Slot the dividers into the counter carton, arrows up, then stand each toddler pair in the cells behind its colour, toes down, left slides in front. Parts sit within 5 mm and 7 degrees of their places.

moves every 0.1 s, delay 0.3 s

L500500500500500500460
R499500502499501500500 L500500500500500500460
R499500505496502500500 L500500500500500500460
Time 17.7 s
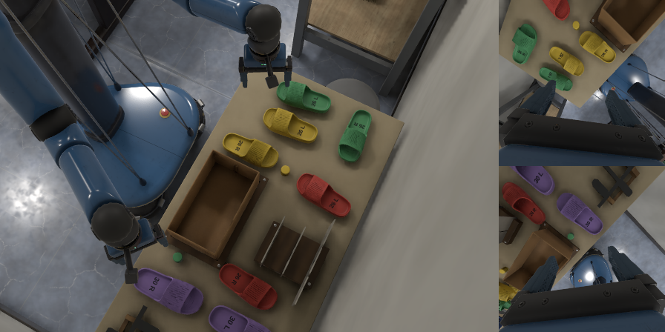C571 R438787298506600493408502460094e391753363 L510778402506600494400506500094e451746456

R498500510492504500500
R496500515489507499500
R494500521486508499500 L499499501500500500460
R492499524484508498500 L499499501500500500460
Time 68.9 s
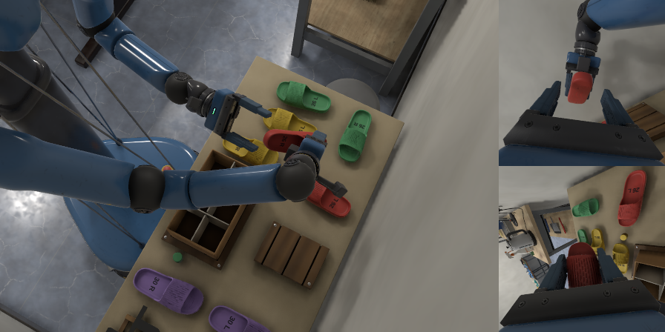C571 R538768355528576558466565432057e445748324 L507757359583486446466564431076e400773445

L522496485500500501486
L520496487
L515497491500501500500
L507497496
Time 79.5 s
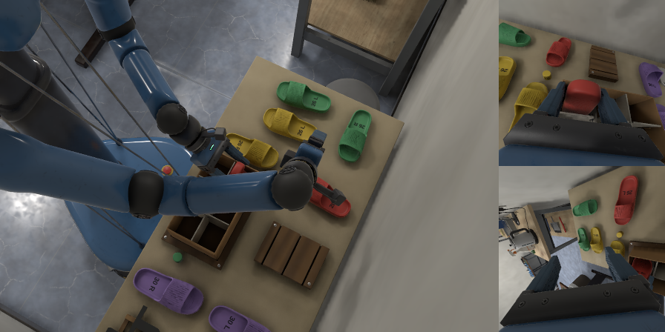C571 R535760349527576559466565431084e446747321 L494807350569559458453492412061e412776443

hold
L500499500
hold
hold
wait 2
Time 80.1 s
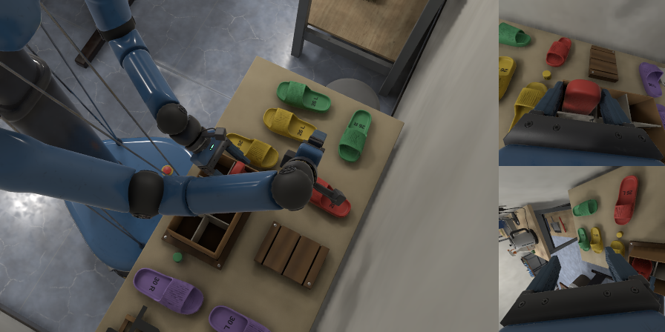C571 R535760349527576559466565431084e446747321 L494807350569559458453492412068e412776443

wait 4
R495502498498501499510
R488506494495502497500
R478510489492503495500
R470513485489504493500
R465515483487505491500
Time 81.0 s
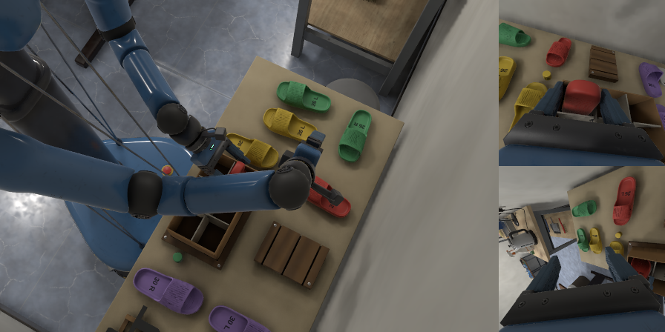C571 R534761349529577556467563430084e445748321 L494807350569559458453492412068e412776443

R463515482486505491500
R463515482486505491500
R463516482486505491500 L499499501
R463516482485505492500 L496494502
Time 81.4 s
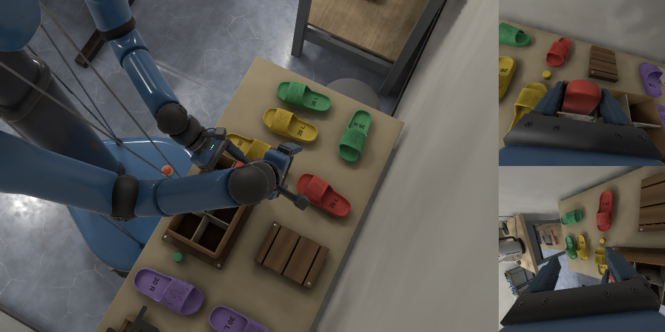C571 R520767342542581540468555422092e431761322 L494807350569559458453492412068e412776443

R463515482485506492500 L492486505
R463514481486506491500 L488474507
R463514481486505491500 L488465508500498500515
R462514481486505491500 L496466507501495501500
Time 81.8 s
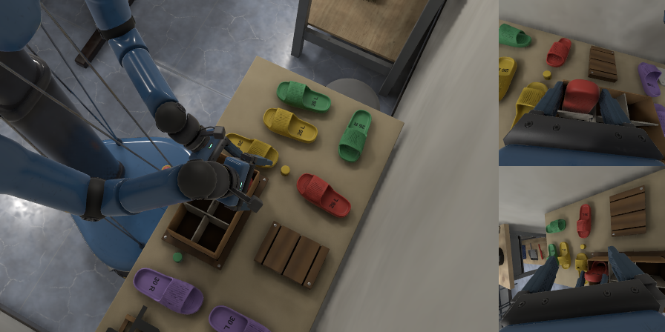C571 R504774334555581519468541414094e411773325 L492805351569559458453492412068e412776444

R463514481486506491500 L506474506501492502500
R463513481486506491500 L515484505501487502500
R463513481486506492500 L521492505502484503500
R463513481486506492500 L522496505502482503500
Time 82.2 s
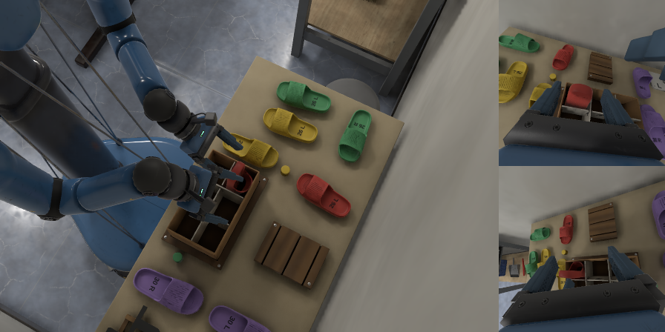C571 R487780325567574497466527410094e385779326 L489792354570560462458492410082e412776446

R462513481485506491500 L522497506502482503500
R463512482486505491500 L522497506501482503500
R466510484487504492500 L521497506501482503500
R475507489490503494500 L521497506502482503500
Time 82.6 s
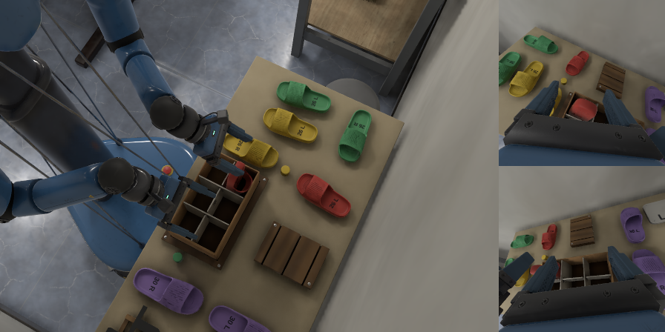C571 R471785317574562475460512409094e356777324 L498788356574564481481493402083e418779435

R485504493494502496500 L521497506502482503500
R494502496497501498500 L522497506502482504500
L521497506502482504500
R500500500 L520497506502482503500
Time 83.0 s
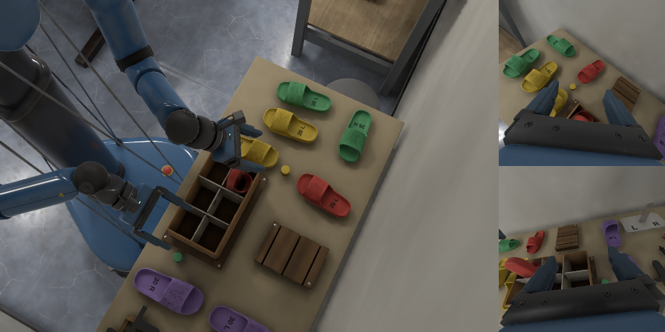C571 R458789311579548462456501410094e335769318 L507787359573568503509495401083e425780421

L517496506501484502500
L512497504501488502500
L508498502501492501500
L504499501
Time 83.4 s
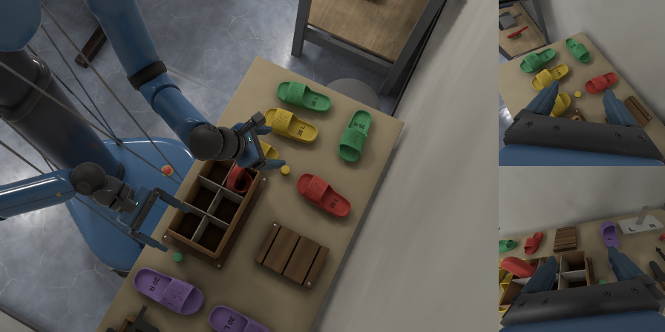C571 R457789310579547461455500411094e332768317 L517786362566571524536499407083e434778408

hold
hold
hold
B499501499
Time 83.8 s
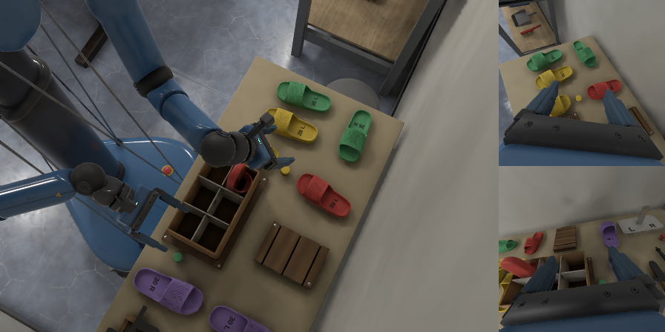C571 R457790310579547461455500411094e332768317 L520785363562572531545500410083e439776403

B498504495
B496509490
B493514485
B490518480
B488522475
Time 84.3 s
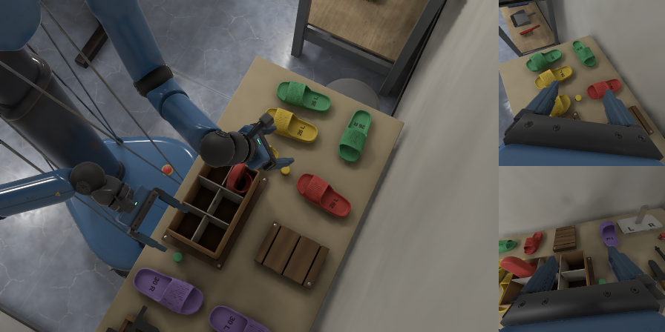C571 R456790310579547460454500411094e332768318 L519785362563572530543500410083e439776403

B487526471
B485530466
B483534462
B482537459
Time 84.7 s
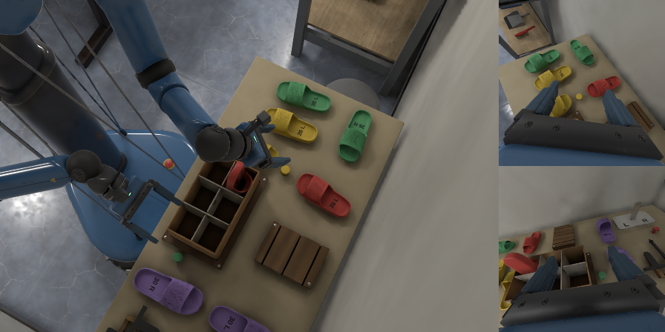C571 R451789315576547455449500414094e328768329 L517785363565572526537500407083e440776408

B481540455
B480542452
B478545450
B478547448
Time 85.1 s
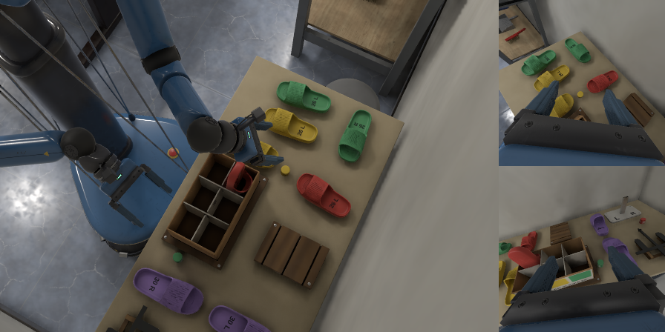C571 R443790325570547446439500421094e323768352 L515785364567572518526500403083e443776418

B477548446
B477548446
B477549445
B477550445
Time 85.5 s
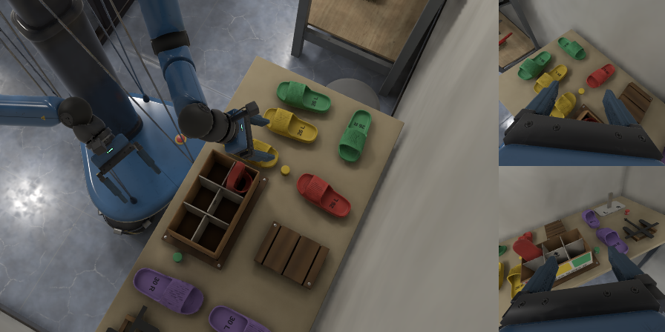C571 R434789338561547436427500432094e320768384 L511785366569572507511500401083e449776430

R501500500 B477549445
B477548446
B477547447
B478545450
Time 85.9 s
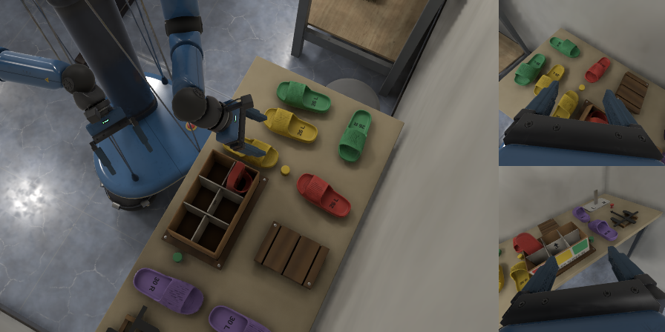C571 R427789354549547426417500445094e322768418 L508785369570572496494500400083e457776442

B479542452
B481540455
L500500499 B482537458
B483534462
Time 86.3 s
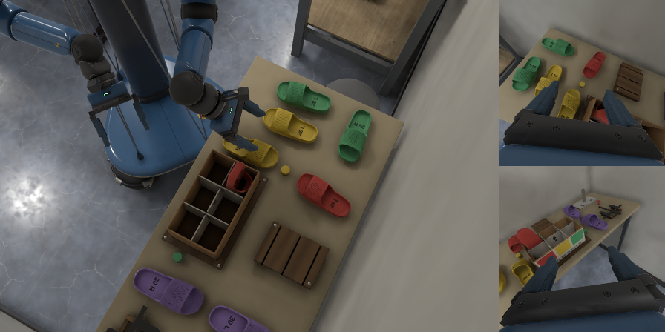C571 R423789371536547419409500459094e329768450 L505785372568572484478500402083e467776452

B484530466
B486527470
B489523474
B491519479
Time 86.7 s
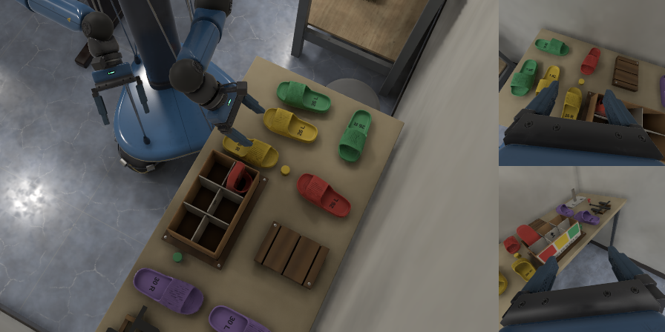C571 R422789383526547416404500470094e339768475 L503785374566572476466500406083e475776459

B493514484
B495509489
B497505494
hold
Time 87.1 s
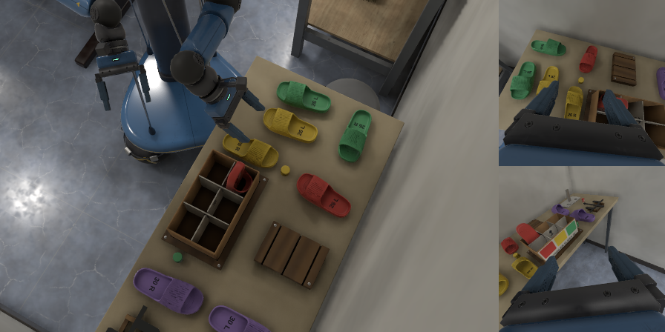C571 R422789391520547414403500478094e347768490 L502785376564572471459500409083e482776463

hold
hold
hold
hold
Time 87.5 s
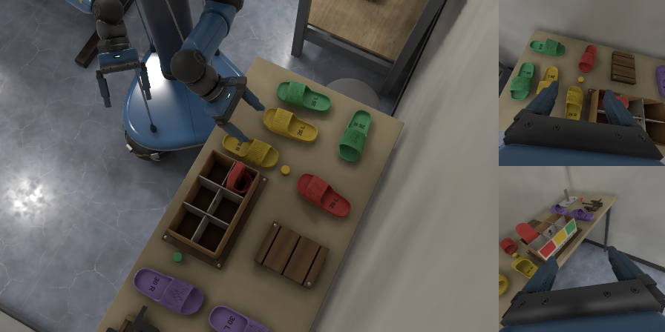C571 R422789393518547414402500479094e349768494 L502785376563572470458500409083e483776464

hold
hold
hold
hold
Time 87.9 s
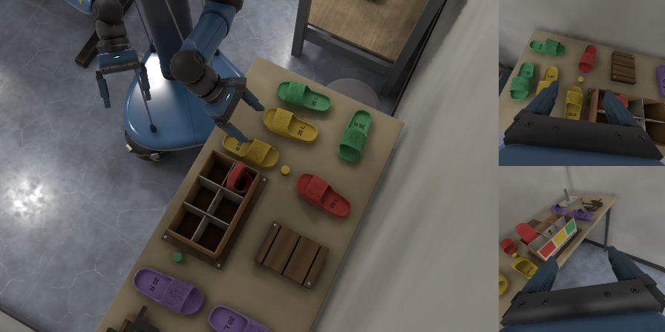C571 R422789392518547414402500479094e349768494 L502785376563572470458500409083e483776464

L500508500
L500518501
L500532502500499500500
L499543503
L498548503
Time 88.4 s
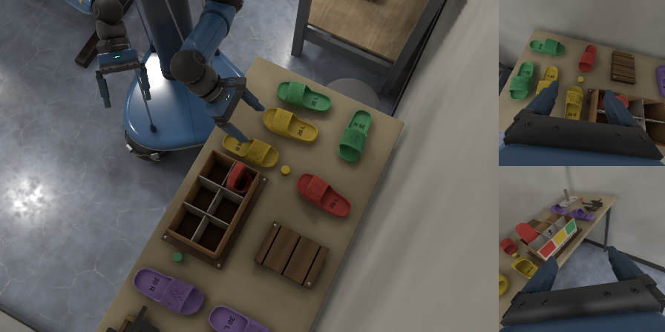C571 R422789392518547414402500479094e349768494 L502786376563572470458500409083e483776464

L499547503
L499536503500499500500
L499523502
L500510501
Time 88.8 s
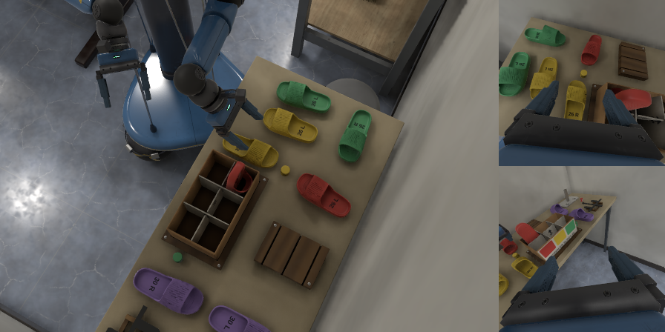C571 R422789392518547414402500479094e349768494 L501804377564572471458500409083e484778470

L500503501
hold
hold
hold
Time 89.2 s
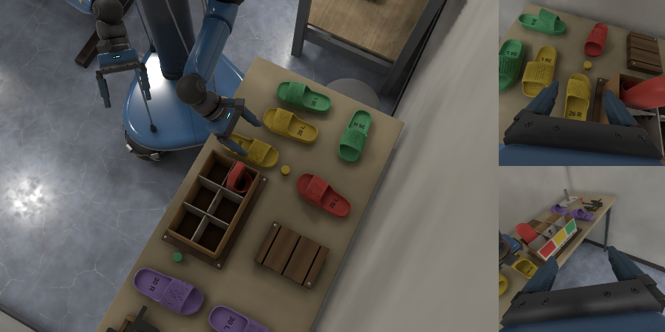C571 R422789392518547414402500479094e349768494 L501815378564571472459500409083e485778471

hold
L503503499
L505508498
L508515496
L511521495
L513525494
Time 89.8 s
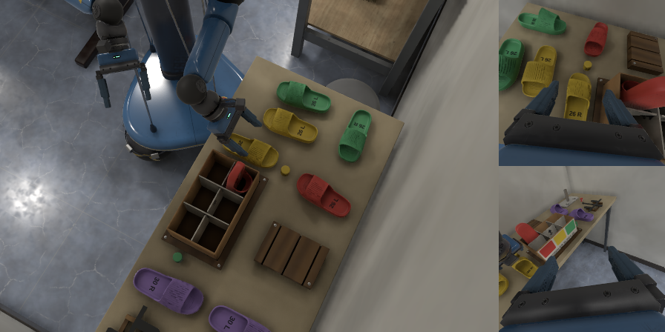C571 R422789392518547414402500479094e349768494 L502816378564572472459500409083e485778472

L513526494
L513525495
L512523496500500501488
L509517497
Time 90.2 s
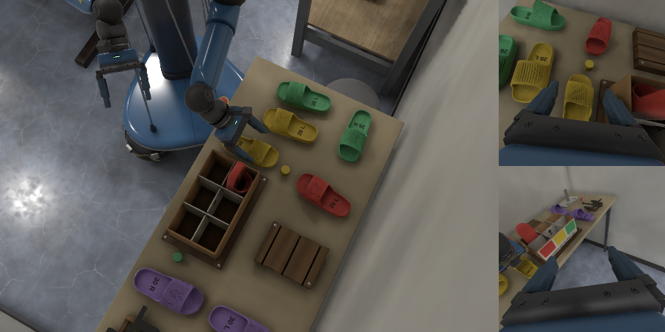C571 R422789392518547414402500479094e349768494 L506825376564571472459500409083e486778470

L506510498
L502504499
hold
hold
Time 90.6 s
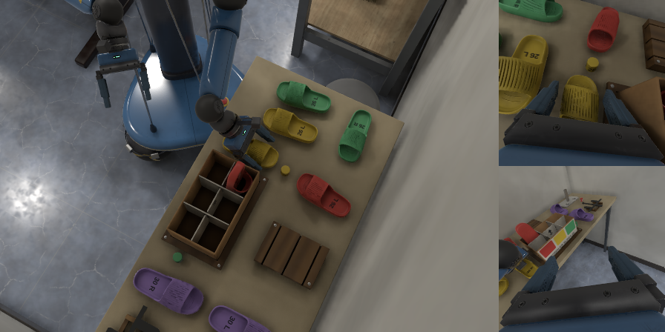C571 R422789392518547414402500479094e349768494 L511834374563572472460500409083e486777468

L500500500500500500483
hold
hold
hold
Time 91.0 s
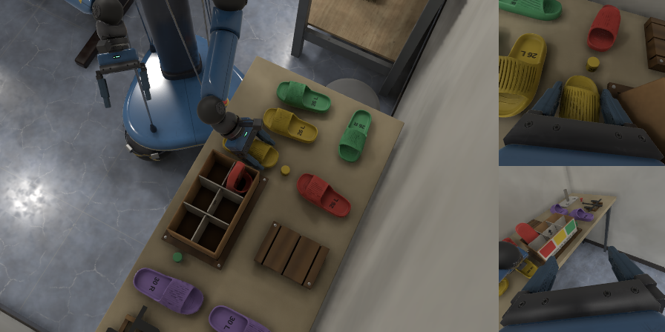C571 R422789392518547414402500479094e349768494 L512836373563572472459500409071e486777467

hold
hold
hold
L500492500500500500496
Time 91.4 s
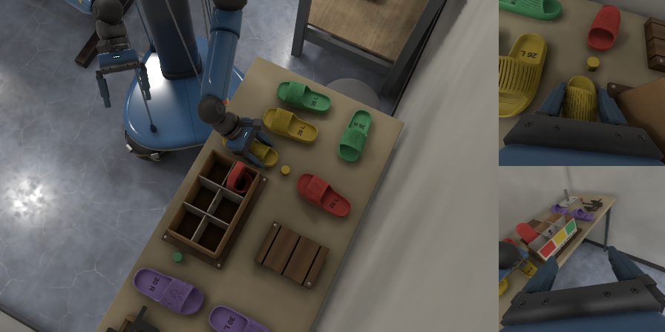C571 R422789392518547414402500479094e349768494 L512836373563572472459500409059e486777467

L500483500
L500470500
L500458500
L499451499499500499500
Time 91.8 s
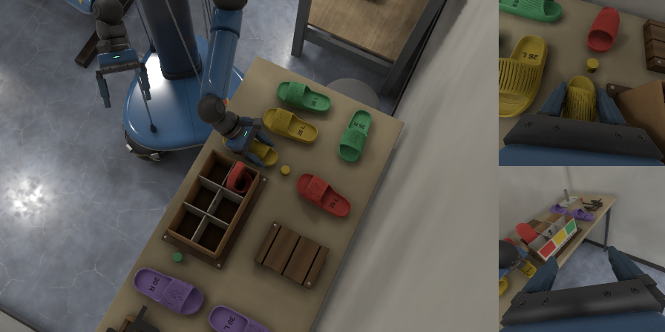C571 R422790392518547414402500479094e349768494 L512833373563572472459500409057e486777468

R500499500500500500482 L498450497
R500497497498500499500 L495452492496502500500
R501494493495501497500 L490453486493503500500
R502489488492502494500 L487453481491504500500
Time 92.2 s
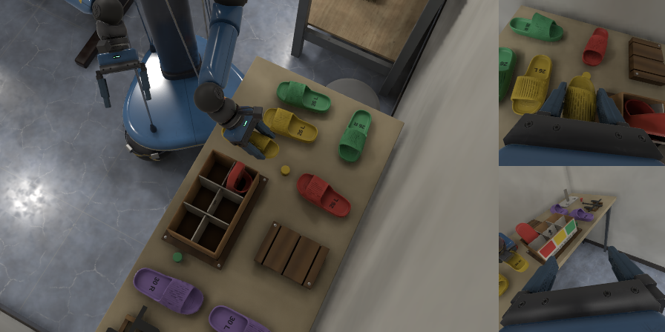C571 R422789392518547414402500479094e349768494 L512815373563572471459499409056e486778469

R503483483488502492500 L485454478490504500500
R504479480486502491500 L484455478490505500500
R504478479486501490500 L483454478490505501500
R505476478486499490500 L483454478490504501500
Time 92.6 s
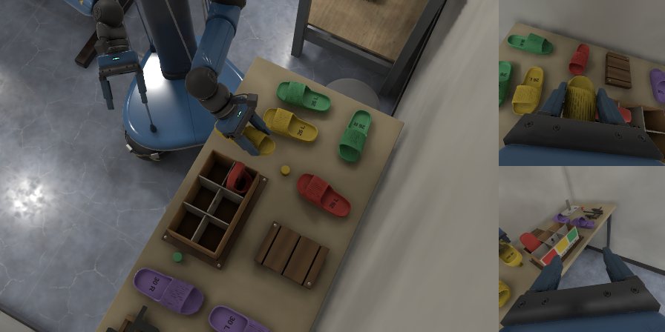C571 R422786388520537409402505481076e350768494 L507794366561568460454489412056e485777466

R506475477485498491500 L483455478491504500500
R506474475485497491500 L483455478491504500500
R506472473486495491500 L483456478491504500500
R507470471486493493500 L482456477492504500500
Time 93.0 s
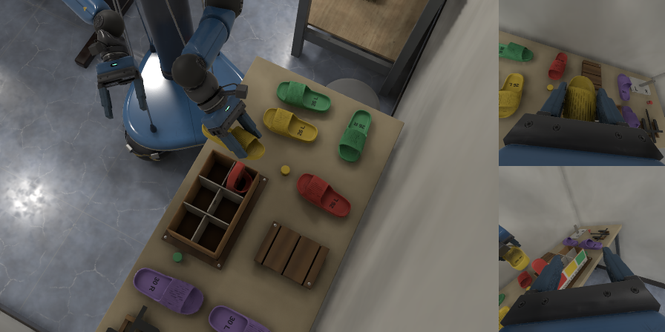C571 R424776379523514404403515479076e356770495 L499774357558562446449476418056e483775459

R508470470486492494500 L482456477493504500500
R509469469487491495500 L482456477494504500500
R509469470487489497500 L481457476495504500500
R508470472486489498500 L480459475496504499500
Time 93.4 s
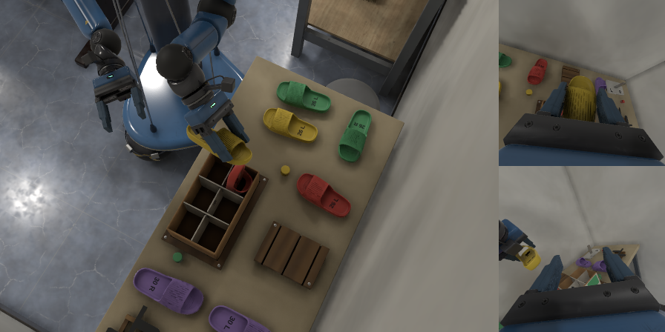C571 R428763366531490406408520467076e367774492 L492754347554554436444466424056e478770448

R507472473487489498500 L479460474497503498500
R507473476486490498500 L477462473498503498500
R507474478486490498500 L476464472499504498500
R506475479485491497500 L476466471501504498500
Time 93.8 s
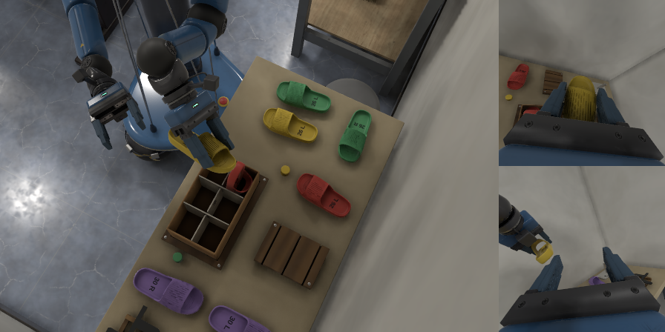C571 R431750353545469416415516449076e379778480 L483736336551549429440462430056e473762436

R505476480485492496500 L475468469504504497500
R505477481485493495500 L473470468506504495500
R504477481485495494500 L473472469508503495500
R503478482485496492500 L474474470511503494500
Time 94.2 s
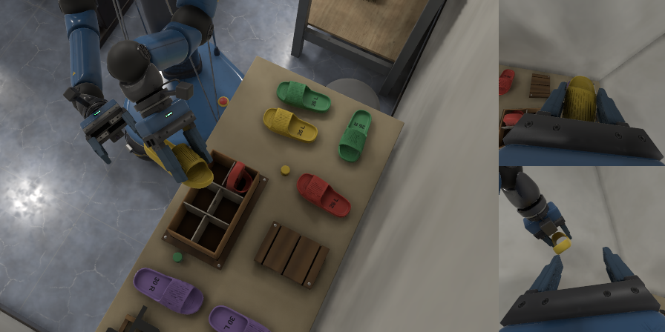C571 R434739343554450432424507435076e384780463 L473720323549548427435464433056e466748423

R503478483486497491500 L476477472513503493500
R502479483487499490500 L481482478513503493500
R502480484488500489500 L486486485513503494500
R501481485489502488500 L492492492511502495500
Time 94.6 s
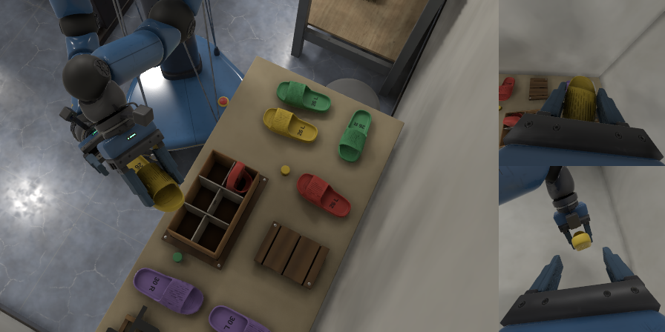C571 R436729335552431450430499429076e388777445 L461708309550554432429480432056e458726411

R500482486490503488500 L496496497507501497500
R500487490494503491500
R500492493497502494500
R500497497498501497500 L500500501
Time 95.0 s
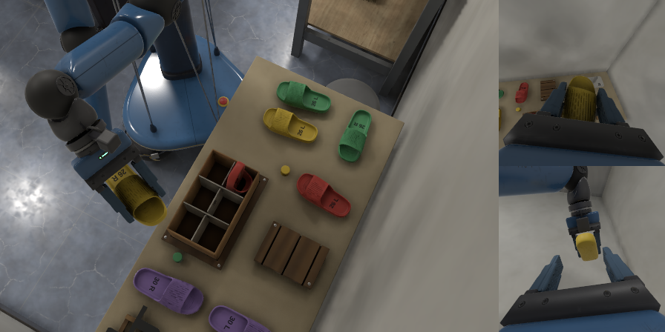C571 R436721328538415463429498430076e393771429 L456703303554560441427499432056e454702405

hold
hold
hold
hold
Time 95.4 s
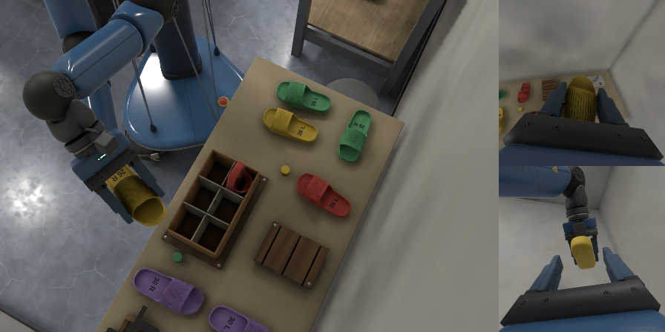C571 R436718325530411467427500432076e396767421 L456703303554561441426500432056e453699405

hold
hold
R500499501
R501498501
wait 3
R501494498
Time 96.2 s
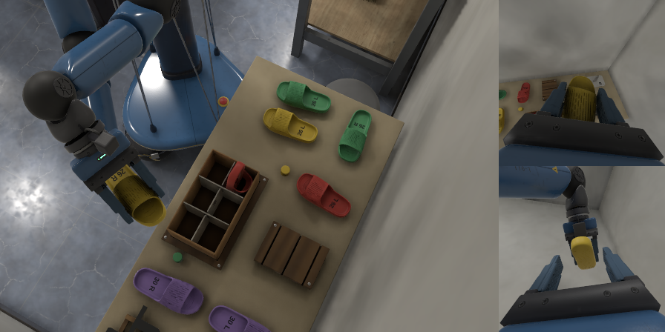C571 R436718325530411467427500432076e396767422 L456703303554561441426500432056e453699405

R503487496500501500500
R506479494
R508476493500501500486
R507478494
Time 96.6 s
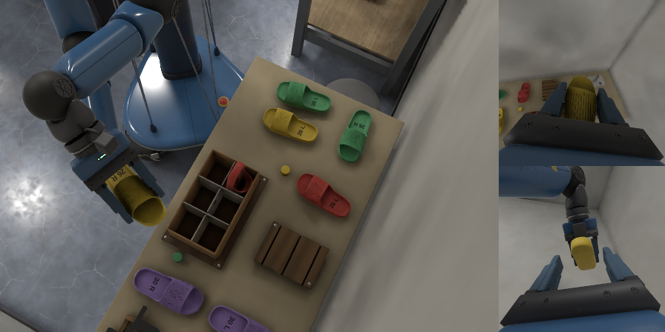C571 R437716324530411467427500432076e397767421 L456703303554561441426500432056e453699405

R505484496
R502492498
hold
hold
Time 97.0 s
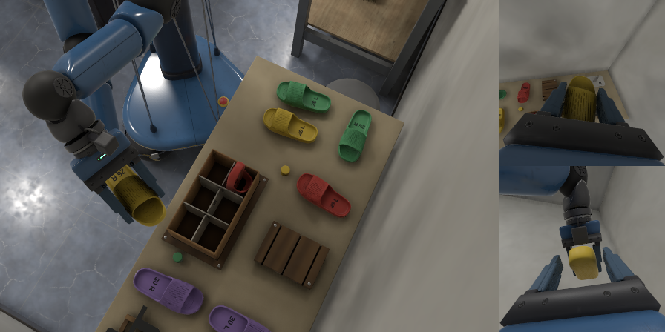C571 R439707322530411467426500433076e398765418 L456703303554561441426500432056e453699405

R500500500500501500483
hold
hold
hold
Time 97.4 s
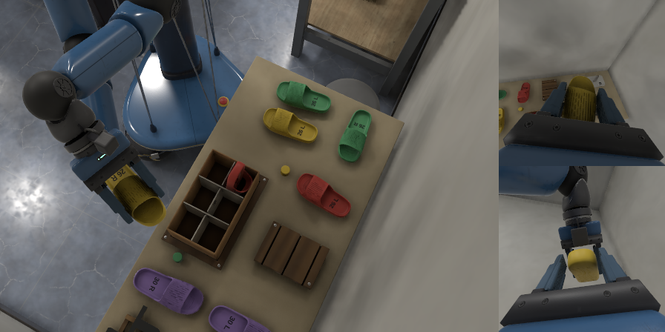C571 R440705321530411467426500433056e399764417 L456703303554561441426500432056e453699405

L500499501500500500521
hold
hold
hold
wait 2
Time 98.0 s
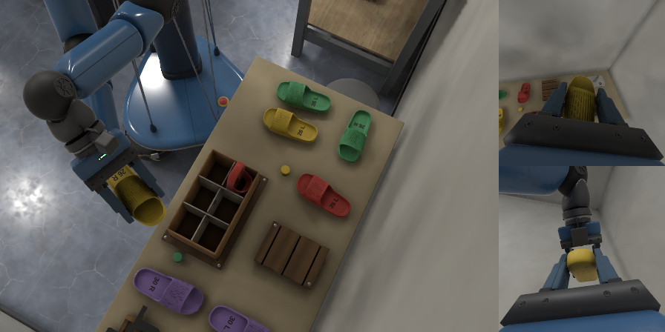C571 R440705321529411466425500434047e399764417 L456703303554561441426500432055e453700405

R500500501 L499499501
R500504502500499501500 L496495504
R501510503501499502500 L492490509500500500508
R505516504504499505500 L489488513497500501500
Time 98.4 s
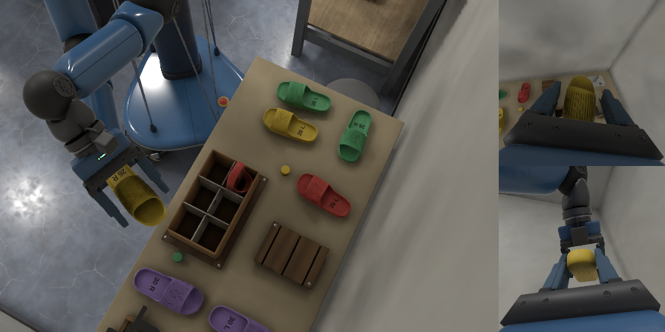C571 R440706321530411466425500434048e399764417 L456703303554561441426500432076e453700405

R510521505507499509500 L491489514493500501500
R514522505509498512500 L499495511488500501500
R517523503510497514500 L507502508484501501500
R518523502510497515500 L514509507482501500500
